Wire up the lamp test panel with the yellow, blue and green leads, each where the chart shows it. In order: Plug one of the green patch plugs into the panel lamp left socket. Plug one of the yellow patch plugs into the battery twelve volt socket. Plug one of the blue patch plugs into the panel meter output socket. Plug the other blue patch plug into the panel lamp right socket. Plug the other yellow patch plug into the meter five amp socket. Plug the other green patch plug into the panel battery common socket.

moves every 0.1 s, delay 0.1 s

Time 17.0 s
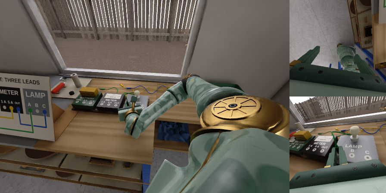C541 R477615363472533590595501530009e551570349 L381545227500600500562500578110e398512159 E448541

R501510501
hold
R501506501499500499500
R501504501
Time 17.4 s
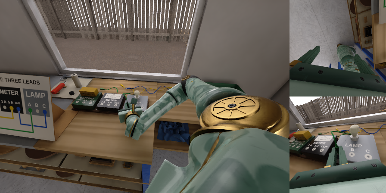C540 R477616363471531591595501530009e550571348 L381545227500600501562500578110e398512159 E448541

R501501501
R501498501
hold
hold
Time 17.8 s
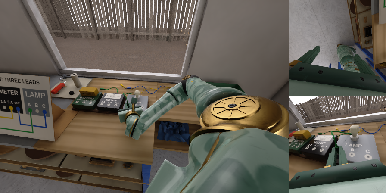C541 R478615363471532590595500530009e551571348 L381545227500600500562500578110e398512159 E448541

hold
R501498501500501500514
hold
hold
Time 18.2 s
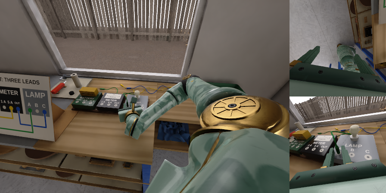C541 R478615363472533590596500529023e551571348 L381545227500600500562500578110e398512159 E448541

R500499500
R500498498
R501497496
R503495492
R504491488
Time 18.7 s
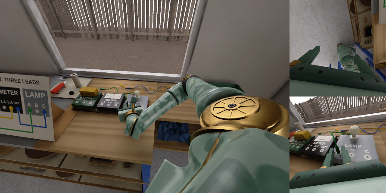C541 R478615362472533590596500529023e551571348 L381545227500600500562500578110e398512159 E448541

R504483487
R503473489e502495503
R499464493
R493458497
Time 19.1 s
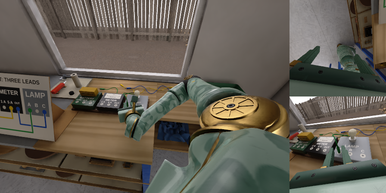C541 R479605357472533590596500530023e552569348 L381545227500600500562500578110e398512159 E448541

R488455500
R485454502
R483454506e485487506
R484455512
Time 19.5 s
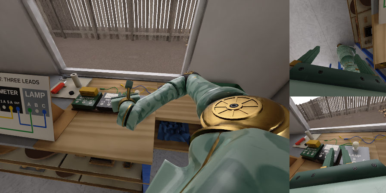C541 R474585357472533590596500530023e547566350 L381544227500600500562500578110e398512159 E448541

R486456520
R489458525
R491460527
R491463526
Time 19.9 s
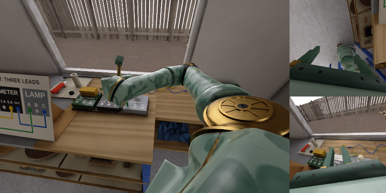C541 R468569365472532590596500529023e545558352 L381545227500600500562500578110e398512159 E448541

R493468522
R495478515
R498489507
hold
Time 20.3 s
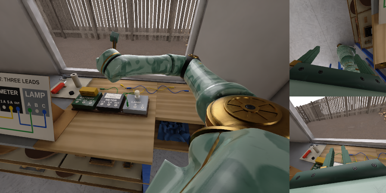C541 R465556375473532591596500529023e545552353 L381545227500600500562500578110e398512159 E448541

R500499500
hold
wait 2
R503500501499500501500
R505501503498500501500
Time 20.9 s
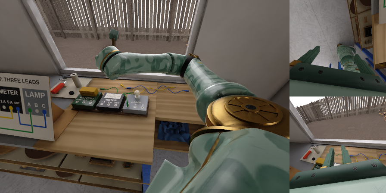C541 R464555376472532591596500529023e545552353 L381545227500600500562500578110e398512159 E448541

R507504506496500502500
R508507509493500504500
R507510512490501506500
R506513514487502507500
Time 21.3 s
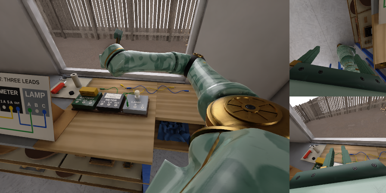C541 R467557379471538588596507529023e551551353 L381545227500600500562500578110e398512159 E448541

R505515515486502508500
R504515515486502510500
R504516516487503511500
R504517517487504510500
